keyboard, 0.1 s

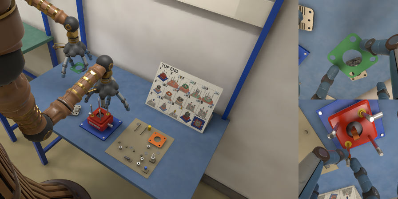R -154 944 910, 0 100 0, 18 0 98, 7, tips 0 -12 178, 121 0 175, 0 15 178, -121 0 175. L -371 902 1186, 0 100 0, -84 0 54, 66, tips 0 43 178, 116 0 177, 0 -42 178, -117 0 176. Base. Camera 1108, 6 69 72, 100 -9 0

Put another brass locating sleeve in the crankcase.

R> f10 x7 L> x15
